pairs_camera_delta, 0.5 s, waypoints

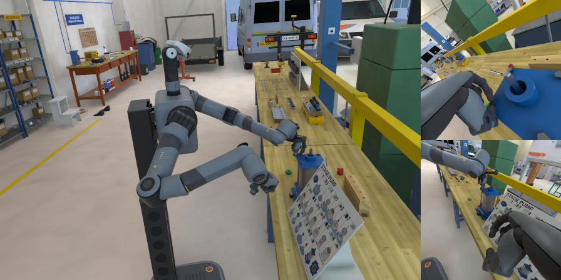R 190 196 1199, -16 72 68, 83 -27 48, 11, tips 17 28 107, 26 65 108, 6 44 75, -13 40 67. L 455 76 1595, 12 89 44, -62 41 -67, 1, tips 18 -33 108, 25 -57 110, 6 -44 75, -13 -41 66. Base. Camera 933, -7 -92 -38

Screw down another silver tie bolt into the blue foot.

R: position x=+0 y=+0 z=+0 grip=+1 thumb thumb_x=+1 thumb_y=+0 thumb_z=+0 index index_x=+0 index_y=+0 index_z=+0 middle middle_x=+0 middle_y=+0 middle_z=+0 ring ring_x=+0 ring_y=+0 ring_z=+0 | L: position x=+4 y=+1 z=+0 rotation rx=+3.5 ry=+43.3 rz=+18.0 grip=-1 thumb thumb_x=+0 thumb_y=-2 thumb_z=-2 index index_x=+0 index_y=+3 index_z=-3 middle middle_x=+0 middle_y=+0 middle_z=-3 ring ring_x=+0 ring_y=+0 ring_z=-2
